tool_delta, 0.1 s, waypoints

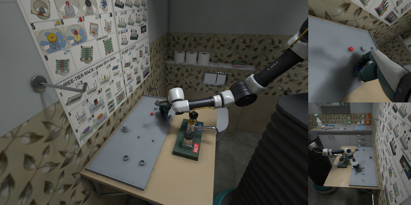R 44 611 780, 0 100 0, -42 0 91, 12, tips 15 34 125, 23 61 125, 6 60 125, -9 40 61, -21 40 55. Base. Camera 638, -2 55 84, 100 3 0

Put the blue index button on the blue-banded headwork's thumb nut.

R500500499500500500488t501508498i500497499m500495498r499500498l500501498 B500499500
